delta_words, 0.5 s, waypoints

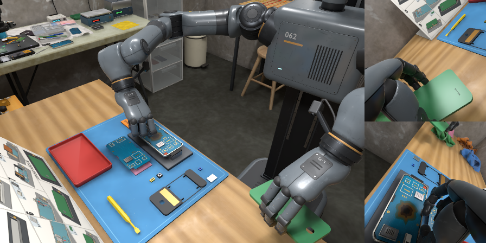R -118 503 601, -2 100 2, 53 3 -85, 5, tips 17 31 108, 25 61 109, 6 44 75, -13 41 66. L 199 444 310, 1 100 0, 89 -1 46, 67, tips 17 -6 124, 27 -90 125, 6 -90 125, -16 -90 121. Camera 1355, 0 61 79, 100 1 0

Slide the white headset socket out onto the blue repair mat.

R left 8 down 8 away 29 tipright 1 close 1t500500500i500500500m500500499r500500499 L right 0 tipaway 0 close 15t500487500i502507500m499505500r498502500
